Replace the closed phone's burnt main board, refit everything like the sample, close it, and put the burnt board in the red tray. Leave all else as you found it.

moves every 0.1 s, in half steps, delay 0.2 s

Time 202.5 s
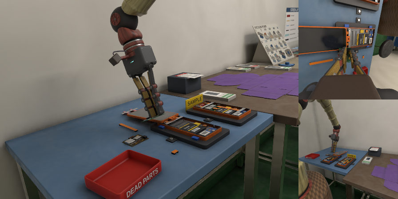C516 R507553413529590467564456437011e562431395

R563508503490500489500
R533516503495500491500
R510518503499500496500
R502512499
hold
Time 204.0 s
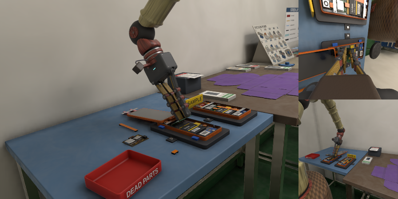C516 R520558415537583459558445440011e563433401

hold
hold
R502500499
hold
R501498497
R499496498
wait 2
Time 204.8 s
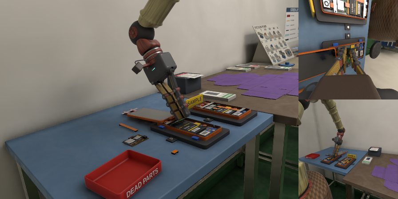C516 R520558416537583459558445440011e562434401

R500498500
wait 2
R502496499503502503500
R502494499504502505500
R502494499505500507500
R502494499505500507500
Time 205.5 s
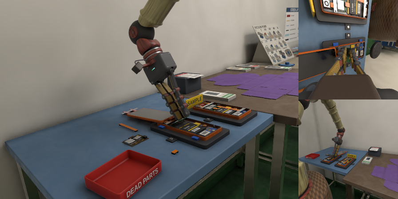C516 R520558415536584460558446439011e563433400

R502494499506500504500
R504496499506500504500
R504498499504498505500
R504496499504498505500
R504498499506500504500
